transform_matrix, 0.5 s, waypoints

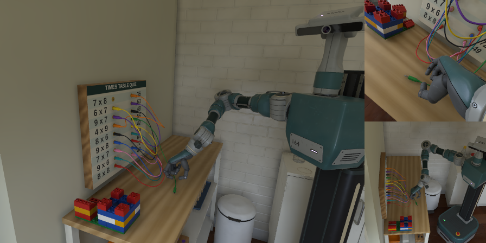R 476 -240 33, 8 25 -96, 94 -34 -1, 11, tips 17 29 107, 17 65 108, 7 44 74, -10 40 66, -21 39 59. Base. Camera 667 543 511, -24 -93 -26, -97 24 5
matrix: 0.335 0.939 0.079 0.476 0.904 -0.344 0.253 -0.240 0.265 -0.013 -0.964 0.033; gripper: 0.011; thumb: 0.017 0.029 0.107; index: 0.017 0.065 0.108; middle: 0.007 0.044 0.074; ring: -0.010 0.040 0.066; little: -0.021 0.039 0.059
base: 0.000 0.000 0.000

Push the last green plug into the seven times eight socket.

matrix: 0.291 0.954 0.073 0.475 0.924 -0.300 0.235 -0.240 0.247 -0.001 -0.969 0.022; little: -0.021 0.040 0.059
